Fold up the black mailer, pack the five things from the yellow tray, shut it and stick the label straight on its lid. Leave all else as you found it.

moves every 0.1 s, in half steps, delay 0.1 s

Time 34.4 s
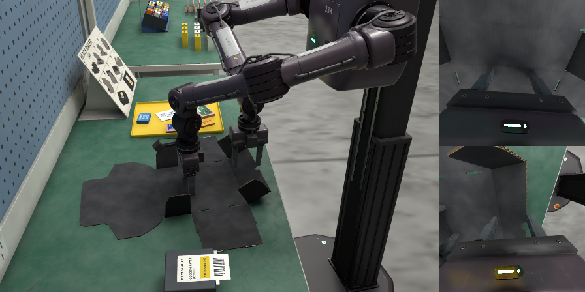C531 R519690538497600499597503522064e497594602 L475700524499600500478500597081e526596482

R534512508e499490484
R540542509e503508478
R522556503
R498536500
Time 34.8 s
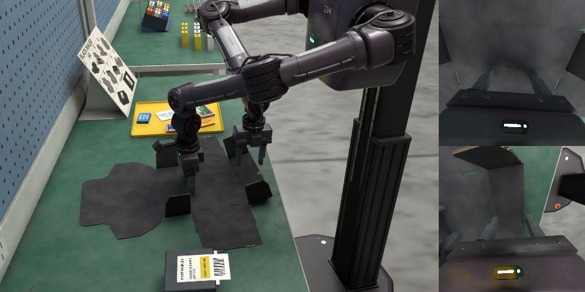C531 R522692539494600498597506522060e497593600 L475700524499600500478500597081e526596482

R480502497
R476478494
R474466494
R468462494
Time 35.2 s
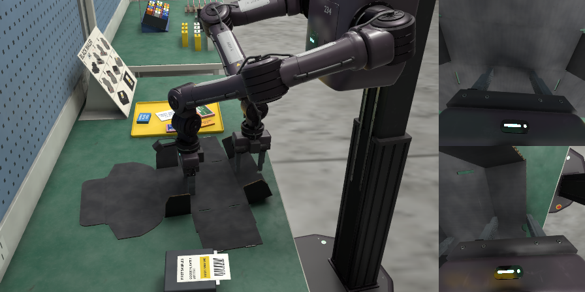C531 R521695538495600499597505522062e497594600 L475700524499600500478500597081e526596482

R464464494
R460468491 L508514501
R458474491
R456480491 L506514500
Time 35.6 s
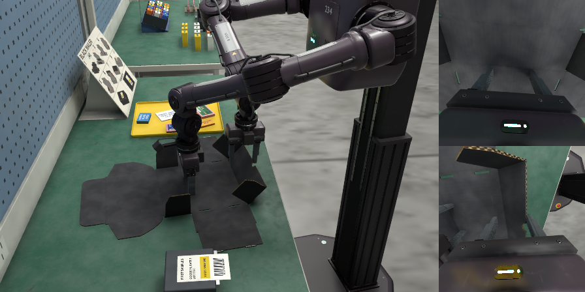C531 R516687537496600499597505522063e496589601 L475700524499600500478500597081e526596482

R454488491 L504514500
R460500491e498488498
R466512494498500502479
R482518497490500497500
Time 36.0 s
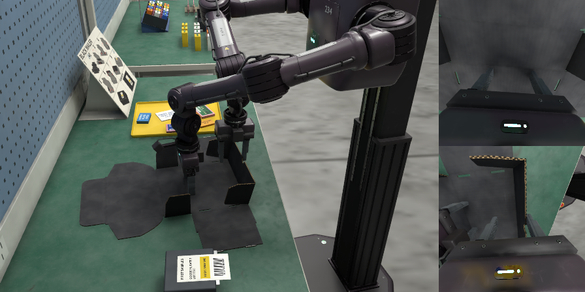C531 R507685535495600498597505522061e496586602 L475700524500600500478500597081e526596483

R496522500483500491500
R504524502481500489500
R508522503481498489500
R510520503486498493460
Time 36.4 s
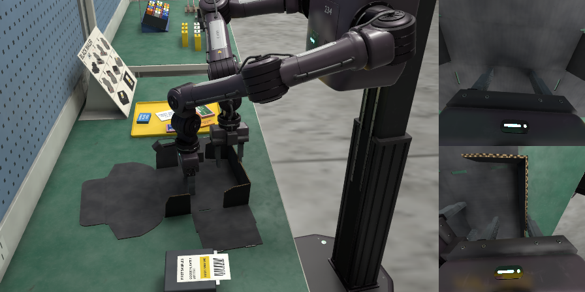C531 R506689535501599488598502522049e496589609 L475700524500600500478500597081e526596482

R512518505496500498460
R508510503
R500506500
R492504499
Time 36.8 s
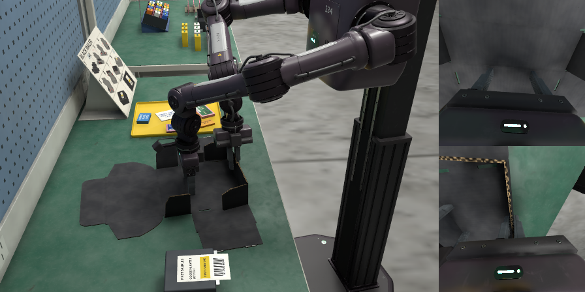C531 R510692536505598483597499523003e497592614 L475700524499600500478500597081e526596483

R494504500
R498504500
R500504500
hold
